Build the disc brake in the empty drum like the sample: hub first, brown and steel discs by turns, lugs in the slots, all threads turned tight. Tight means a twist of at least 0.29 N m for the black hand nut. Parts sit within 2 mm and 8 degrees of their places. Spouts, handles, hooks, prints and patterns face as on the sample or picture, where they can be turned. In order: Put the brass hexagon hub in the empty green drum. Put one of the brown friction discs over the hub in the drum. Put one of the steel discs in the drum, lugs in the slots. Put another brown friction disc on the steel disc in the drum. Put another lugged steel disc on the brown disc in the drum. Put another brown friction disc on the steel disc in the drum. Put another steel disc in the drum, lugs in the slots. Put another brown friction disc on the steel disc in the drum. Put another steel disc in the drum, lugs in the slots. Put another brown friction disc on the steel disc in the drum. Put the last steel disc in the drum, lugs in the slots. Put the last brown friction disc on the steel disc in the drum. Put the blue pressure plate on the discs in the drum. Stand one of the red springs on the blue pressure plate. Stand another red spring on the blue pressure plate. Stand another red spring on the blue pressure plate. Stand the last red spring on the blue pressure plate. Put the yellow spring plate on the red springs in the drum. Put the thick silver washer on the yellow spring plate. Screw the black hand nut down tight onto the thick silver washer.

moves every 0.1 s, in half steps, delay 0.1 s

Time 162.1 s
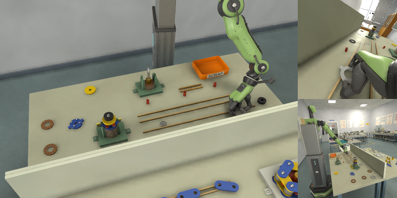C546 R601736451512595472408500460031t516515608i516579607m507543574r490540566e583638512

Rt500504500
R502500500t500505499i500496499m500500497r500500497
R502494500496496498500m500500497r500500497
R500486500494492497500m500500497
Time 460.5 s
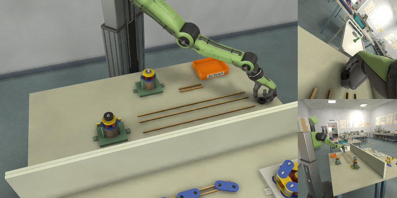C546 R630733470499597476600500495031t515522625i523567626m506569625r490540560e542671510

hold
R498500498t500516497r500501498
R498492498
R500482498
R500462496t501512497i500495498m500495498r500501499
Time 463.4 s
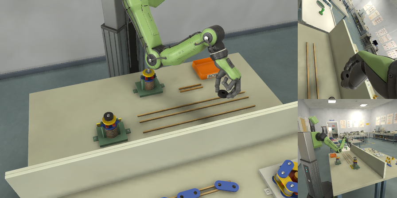C546 R570687436481594473582501443032t515521625i524567626m506569625r490543555e508684488

R502472500e498472500
R500460500e498460502
R500454502e500456500
R500446502e502452498
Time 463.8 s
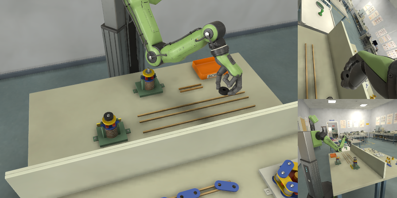C546 R570681435481594473582501443032t515521625i524567626m506569625r490543555e509679488

R500446500e502452498
R500448500e502454498
R500456500e500458500
R500458500e500458500
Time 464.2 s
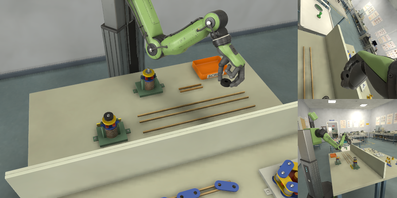C546 R570671436481594473582501443032t515521625i524567626m506569625r490543555e509669488

R500460500e498460502
R500458500e498458500
R500458500e498458502
R500456500e498456500
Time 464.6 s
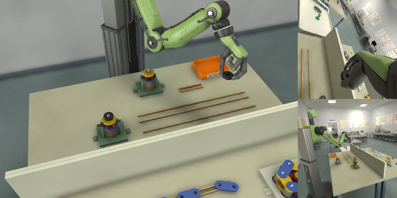C546 R570662436481594473582501443032t515521625i524567626m506569625r490543555e509661488

R500456500e498456500
R500454500e498456500
R500456502e498456500
R500454502e500456500
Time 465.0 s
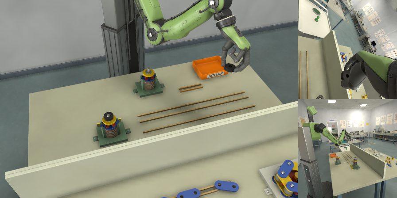C546 R570653435481594473582501443032t515521625i524567626m506569625r490543555e509651488

R500456500e498458500
R500458500e498458500
R500458500e498458500
R500456500e498458500
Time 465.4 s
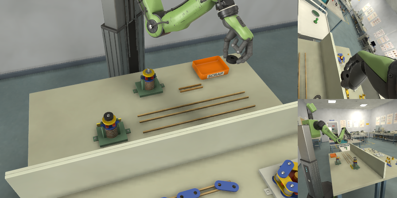C546 R570644436481594473582500443032t515521625i524567626m506569625r490543555e509642488

R500458500e498458500
R500466500e494462503
R500476500e494470505
hold
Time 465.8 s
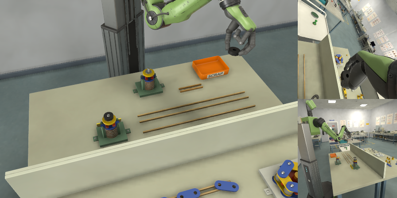C546 R570636436481594473582500443032t515521625i524567626m506569625r490543555e509634488

hold
hold
hold
hold
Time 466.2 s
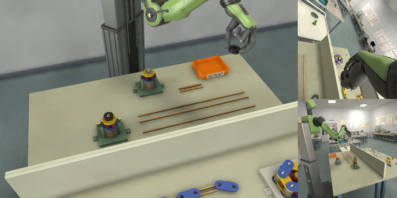C546 R570635435481594473582501443032t515521625i524567626m506569625r490543555e508632488

hold
B497500504
B490500514
B481500529
R499496506 B472499544
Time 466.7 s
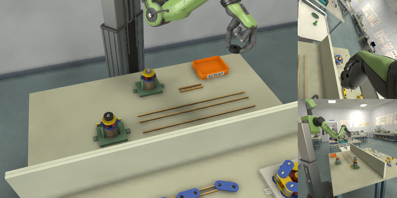C546 R571635437481594473583501444032t515521625i524567626m506569625r490543555e508632490

B464498556
B456497566
R498496504 B451497571
B448496577
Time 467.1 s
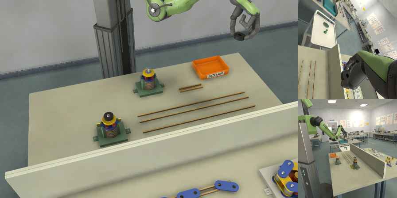C546 R580634458485594471590501457032t515521625i524567626m506569625r490543555e510632500

R498498500500498498500 B447496579
B447496580
B449496575
R500500500500500500500 B452497571
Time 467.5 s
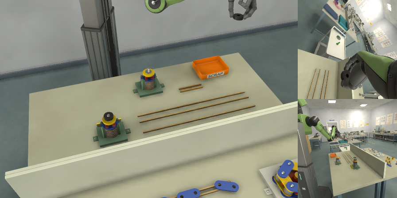C546 R585634492493594468598500479032t515521625i524567626m506569625r490543555e508632517

R500500498 B458497562
B464498553
B473498541
B481499527
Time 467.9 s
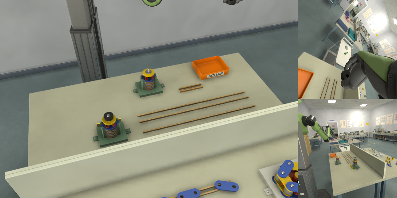C546 R584634520499594467600500498032t515521625i524566626m506569625r490543555e503632531

R504502498 B491499513
hold
Rt499512498i498493498m501495498
hold
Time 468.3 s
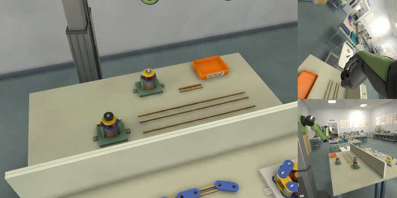C546 R582634527501594467600500503032t515521625i524566626m506569625r490543555e501632534

hold
hold
R498498500
hold
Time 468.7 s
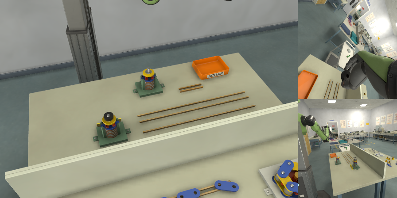C546 R583634527501594467600500503032t514521625i523566626m507569625r490543555e502632534

Rt502512498i499494499
hold
hold
R495514486498504498500 B500500500
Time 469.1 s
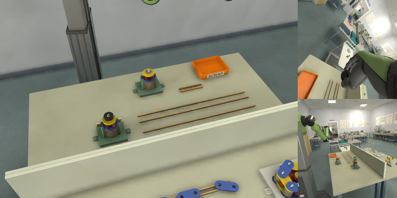C546 R583634527501594467600500503032t514521625i523566626m507569625r490543555e502632534

R489534469496506498500
R481554450494510497500
R476566438493512495500
R467572431491512493500
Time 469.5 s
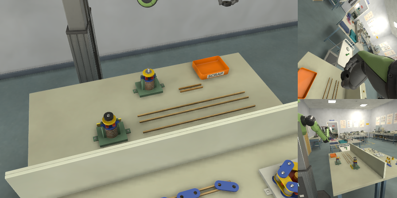C546 R581640522501594465600499499032t514521625i523566626m507569625r490543555e496634530

R461574427491510493500
R457572428489508493500
R453570428489506493500
R447568427489504493500
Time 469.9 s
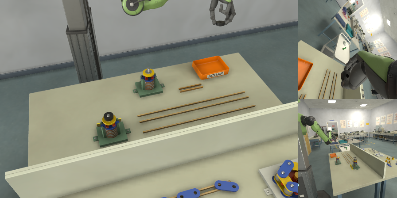C546 R574655507502591459599494491032t514521625i523566626m507569625r490543555e481638519

R441568427489500493500
R435564432491496493500
R429560437491494493500
R422558441493488495500
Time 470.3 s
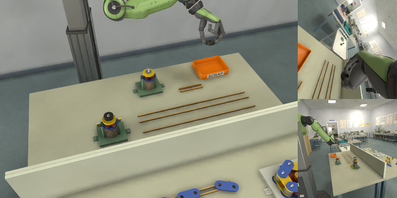C546 R562669492507588452599488492032t515521625i523566626m507569625r490543555e463636506

R417556448498484496500t502512498i500494498m499495499
R408554461502480500500
R405550471506476503500
R400546488513472507500
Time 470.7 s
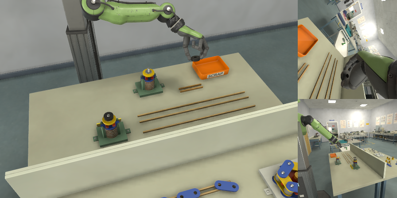C546 R546680481514586451599485502032t515521625i524566626m506569625r490543555e444625492

R398544500517470510500
R401538514522472516500
R403532520522474518500t501514497i499493498m500494498
R408526525524476520500t501515497
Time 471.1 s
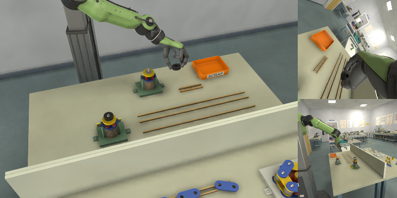C546 R526690481517592464597490521032t515521625i524566625m506569625r490543555e434606480

R410522527524478522500t502517497i498492498m500493498
R418516528524482522500
R428510527522486520500
R446506519516490517500t501516497
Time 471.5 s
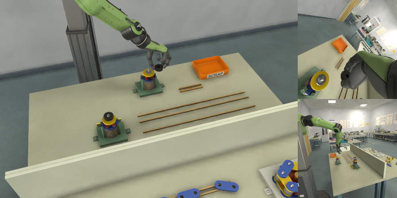C546 R507695487508598482594499535031t516521625i523566626m506569625r490543555e435592475

R463504514511492513500
R481500508t500511497i500494498m500495498
hold
hold
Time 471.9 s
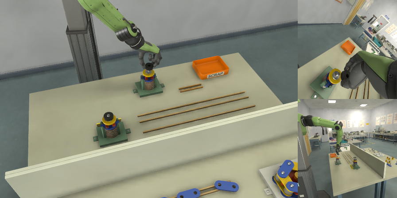C546 R498696490499600491591504541031t516521625i523567626m506569625r490543555e438587473

R500500500t500512498
hold
hold
hold
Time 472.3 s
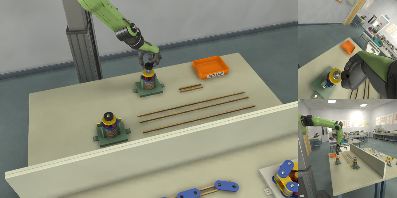C546 R498696490499600491591504541032t515521624i524566625m506569625r490543555e438587473

R499502508495490494500
R496506517489478489500
R492508523486470485500
R492508523486472485500
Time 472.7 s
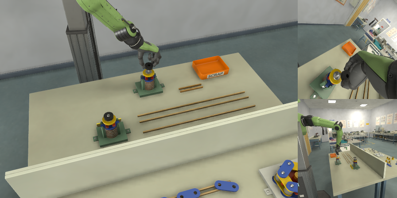C546 R498697492504599488588502547032t515521625i524566625m506569625r490543555e436589473

R494512519489490489500
R497518512493510493500
R501518508498520496500
R502514504500522498500
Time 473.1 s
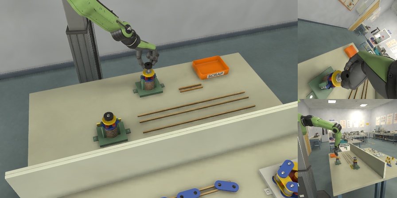C546 R497699495513597481584499554032t515521625i524566625m506569625r490543555e428595477

R502512500500520500500
R502514500500520500500
R502516500500518500500
R500514500500516500500
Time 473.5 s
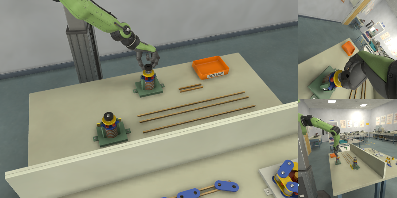C546 R497702495511597479591499541032t515521625i524566625m506569625r490543555e423602481

R500508500
R500504500498504500500
hold
R500500500500500500500
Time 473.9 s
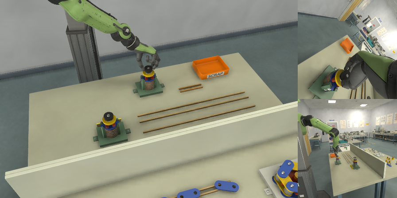C546 R498704495509597478594499534032t515521625i524567625m507569625r490543555e421605484

Rt500513498i499493499m500494499
Rt500512498i499494499
Rt500509499i499495499m500496499
R496500498502500502500t500503499i500499499m500499499
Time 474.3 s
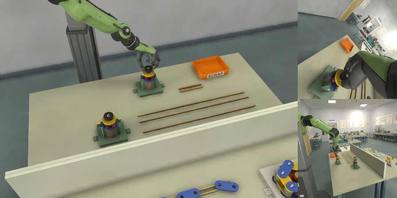C546 R498704495509597478594499534032t515521625i524566625m507569625r490543555e421605484

R491498495t500499500i500501500m500501500
R489496493502500504500t500498500i500502500m500502500
R487496493504500504500t500496500i500502500m500502500
R485496493504500504500t500495500i500502499m500502499
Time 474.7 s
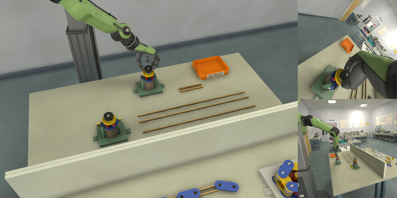C546 R497703495508598479594500534038t515520625i524571626m507574626r490543555e422603483

R485496493504498504500t500493500i499508499m499506499r500498505
R487496493504500504500t500495500i499507499m499504499r500497506
R489496491504500504500i498505499m499502499r500497507
R498498480r500500506
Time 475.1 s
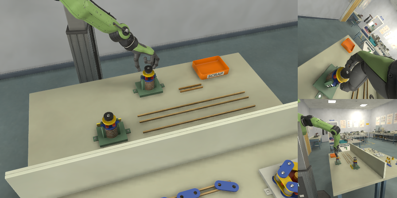C546 R494703494505598483594501535055t515513625i524582625m506584625r490540560e424600480

R503500468m499497499
R502502460500500502500t500501500i499496500m500495499
R492502461502500504500t500501500i499493500m500497500r500500501
R481500468507500505500i499490501
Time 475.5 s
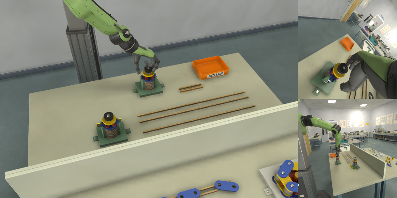C546 R495702488504599484594502535056t515513625i523588625m506581624r490541565e426597478

R470500481509498507500i500489501m500499501
R466500497511498509500i500488500
R467498515511498509500
R473496533509498507500i503495500
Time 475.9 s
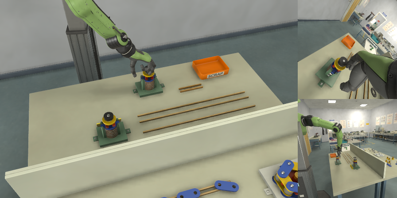C546 R489703484499599490593505535050t515514625i521577625m506580625r490540566e429592476

R480496544i502501500
R486498546i503505501
R489498547i502506501
R496498545498498500500i501505501m502510503
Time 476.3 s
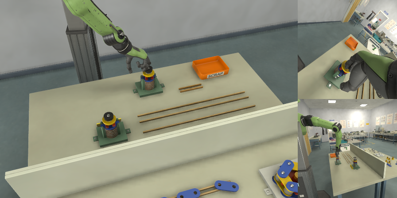C546 R485703492497600492593506536044t515514625i524576625m505570623r490540566e427592476

R508498541494500497500i500503500m502513503
R519500532491500493500m502514503
R528500519491500491500m501514503
R530500501491500493500m500511502
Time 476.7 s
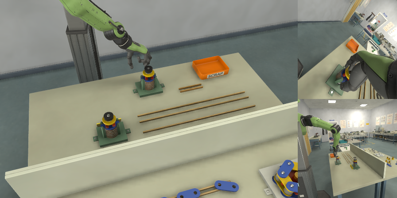C546 R487703499500599488593504536051t515514625i524580626m508580626r490540566e423596479

R531502487491502493500m499505500
R526502473m499496499
R519500466m499493499
R514500460498500498500m499491499
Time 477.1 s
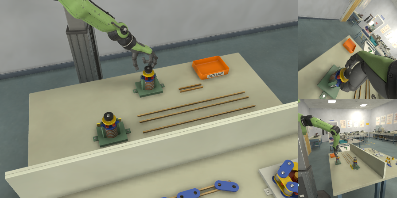C546 R493703496504599483594502535055t515514625i524580626m507588626r490540566e422600481

R512504459i499499500m499491499
R502504456500500500500m499492498
R490502459504500504500i498493500m500497499
R477502468507500507500i498491500m500501500
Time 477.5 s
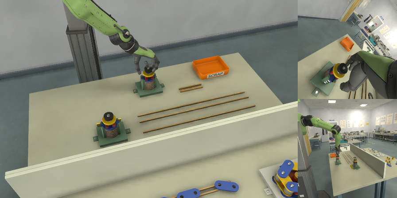C546 R495703488505599484594501535053t515514625i524586626m506578625r490540566e426598479

R470500483509500509500i499489499
R466500499509498509500i500489499
R467498515509498507500i501494499
R471498533509498505500i502498500
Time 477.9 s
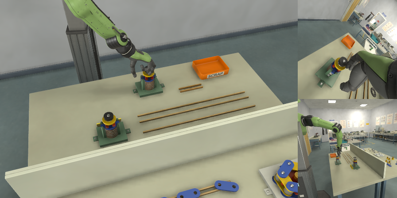C546 R489703484500599489593504535049t515514625i521575625m506579625r490540566e429593476

R480498542504498504500i502503501
R484498546502498504500i503506501
R489498547i502507501m501505501
R497498547498500500500i502506501m502510503
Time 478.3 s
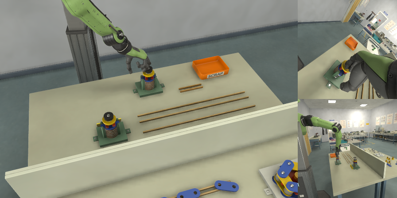C546 R485703491498600492593505536045t515514625i524576625m505571623r490540566e426593477

R508500543496500496500i500503500m502513503
R517500532491500493500i499501500m502515504
R526500518491500493500m501514503
R530500501491502493500m500510502
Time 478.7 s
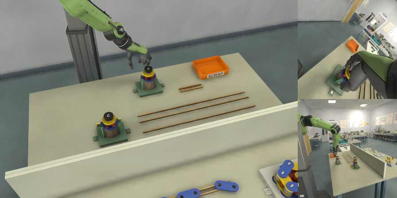C546 R487703499501599487593504536052t515514625i524580625m508581626r490540566e422597479

R531500487491502493500
R524500476m499496499
R515500468498500496500m499493499
R508500475m499492498
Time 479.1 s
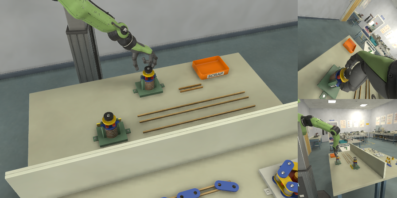C546 R493703496505598483594502535055t515514625i524580626m507587627r490540566e422600481

Rm499491498
Ri499497500m499491498
Ri499496500m499491499
Ri499495500m499491499
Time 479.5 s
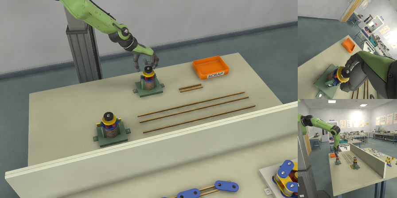C546 R494703494506598483594501535055t515514625i524583626m506584625r490540566e423600480

Rm500490499
Ri499494499m500490498
Rm500490498
R495504494i498494499m501490498
R500504482498502500500i498494499m501490498
